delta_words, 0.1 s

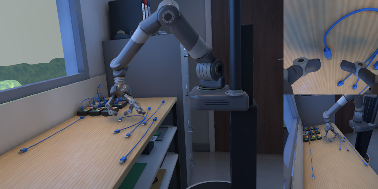R -144 344 1230, -4 94 -35, 95 -7 -30, 38, tips 0 -32 158, 30 120 161, 0 30 160, -30 120 160. Base. Camera 378, -2 19 98, 100 9 0

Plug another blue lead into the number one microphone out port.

R down 1 away 1 tipaway 0 open 1t500500500i500505497m500501500r500504497 B500500500
